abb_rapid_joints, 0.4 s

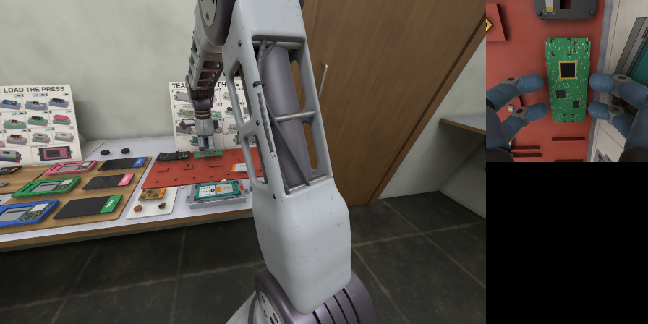R joints 15 24 96 0 60 16, 855 -144 23, 1 0 -100, 86 -51 1, 48, tips 18 -32 131, 18 32 131, -18 32 131, -18 -32 131. Torso joints 157. Base. Head -41 34. Camera 313 132 368, 63 -54 -56, -66 -76 0
MoveAbsJ [15.0,24.2,95.9,0.0,59.6,15.9], vmax, fine, tool0;
g_MoveTo 47.8;
Set_thumb [18.4,-32.2,131.0];
Set_index [18.4,31.6,131.3];
Set_middle [-18.4,32.4,131.1];
Set_ring [-18.4,-31.7,130.7];
Set_torso [157.1];
Set_base [0.0,0.0,0.0];
Set_head [-40.9,33.9];

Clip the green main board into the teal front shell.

MoveAbsJ [14.9,24.6,96.4,-0.1,58.7,15.9], vmax, fine, tool0;
Set_thumb [18.4,-31.8,131.0];
Set_index [18.4,31.5,130.9];
Set_middle [-18.4,32.2,130.7];
Set_ring [-18.4,-31.8,130.6];
Set_base [0.0,-0.1,0.0];
